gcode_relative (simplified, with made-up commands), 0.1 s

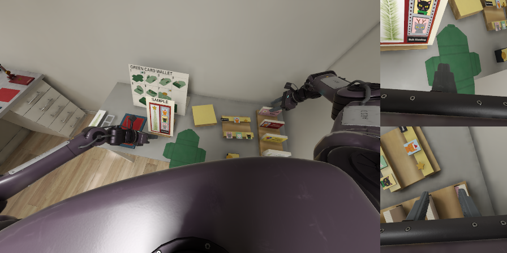R 482 -616 181, 28 31 -91, 81 -59 5, 52. L 430 119 171, 18 -63 -76, -57 -70 44, 0. Base. Camera 119 -15 822, 46 -10 -88, -20 -98 0

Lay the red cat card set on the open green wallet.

T1 G91 G1 X-4.4 Y-5.9 Z-3.7 A-3.1 B2.1 C1.1 S51.7
T2 G91 G1 X0.0 Y0.0 Z0.0 A0.0 B0.0 C0.0 S0.4
